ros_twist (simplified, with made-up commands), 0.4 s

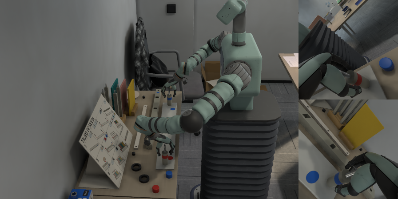R 364 -277 80, -1 -1 -100, 100 5 -1, 43, tips 13 11 105, 18 67 105, 3 67 105. L 355 293 77, 0 1 -100, 95 31 0, 43, tips 13 -11 104, 18 -67 105, 3 -67 105. Base. Camera 247 1645 1146, 11 -86 -49, -99 -10 -4

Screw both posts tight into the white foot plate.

right_twist: {linear: {x: -0.005, y: 0.003, z: -0.001}, angular: {x: 0.01, y: 0.00, z: 1.73}}
right_gripper: {position: 0.043}
right_thumb: {thumb_x: 0.000, thumb_y: 0.000, thumb_z: 0.000}
right_index: {index_x: 0.000, index_y: 0.000, index_z: 0.000}
right_middle: {middle_x: 0.000, middle_y: 0.000, middle_z: 0.000}
left_twist: {linear: {x: 0.000, y: -0.002, z: 0.000}, angular: {x: -0.01, y: -0.01, z: 1.73}}
left_gripper: {position: 0.043}
left_thumb: {thumb_x: 0.000, thumb_y: 0.000, thumb_z: 0.000}
left_index: {index_x: 0.000, index_y: 0.000, index_z: 0.000}
left_middle: {middle_x: 0.000, middle_y: 0.000, middle_z: 0.000}
cmd_vel: {linear: {x: 0.000, y: 0.000}, angular: {z: 0.000}}
